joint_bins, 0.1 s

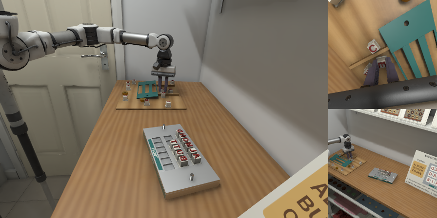R joints -57 96 92 89 84 88 84, 791 126 35, 1 0 -100, -90 43 -1, 17. Torso joints 629. Base. Camera 571 -640 329, 26 85 -45, 96 -26 5

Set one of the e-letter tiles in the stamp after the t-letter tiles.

130 132 125 131 124 131 120 0 128 128 128 128
